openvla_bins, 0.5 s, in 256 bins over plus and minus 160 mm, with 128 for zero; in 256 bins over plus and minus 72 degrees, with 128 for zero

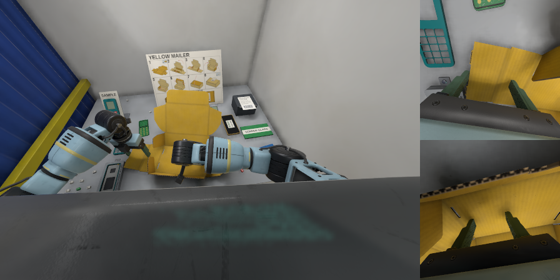R -77 97 643, 3 26 96, -100 -7 5, 66. L -337 64 656, 5 61 79, 100 3 -9, 88. Base. Camera 1436, 0 -61 -79

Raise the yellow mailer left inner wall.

128 128 128 128 128 128 152 153 110 101 128 128 128 198 128 128 128
